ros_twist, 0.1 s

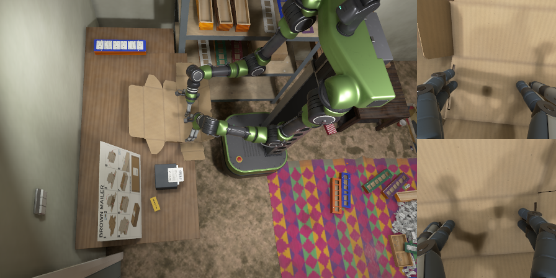R 567 -85 819, 18 -3 -98, -3 -100 2, 112, tips 0 -66 145, 12 63 146, -12 63 146. L 569 70 822, 40 3 -92, -3 -100 -4, 107, tips 0 63 146, 12 -63 146, -12 -60 148. Base. Camera 731 626 2367, -16 -30 -94, -98 12 13

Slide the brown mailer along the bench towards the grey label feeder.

right_twist: {linear: {x: 0.000, y: 0.000, z: 0.000}, angular: {x: 0.00, y: 0.00, z: 0.00}}
right_gripper: {position: 0.096}
right_thumb: {thumb_x: 0.000, thumb_y: 0.000, thumb_z: 0.000}
right_index: {index_x: 0.000, index_y: 0.000, index_z: 0.000}
right_middle: {middle_x: 0.000, middle_y: 0.000, middle_z: 0.000}
left_twist: {linear: {x: 0.000, y: 0.000, z: 0.000}, angular: {x: 0.00, y: 0.00, z: 0.00}}
left_gripper: {position: 0.112}
left_thumb: {thumb_x: 0.000, thumb_y: 0.000, thumb_z: 0.000}
left_index: {index_x: 0.000, index_y: 0.000, index_z: 0.000}
left_middle: {middle_x: 0.000, middle_y: -0.017, middle_z: -0.007}
cmd_vel: {linear: {x: 0.007, y: 0.023}, angular: {z: 0.01}}
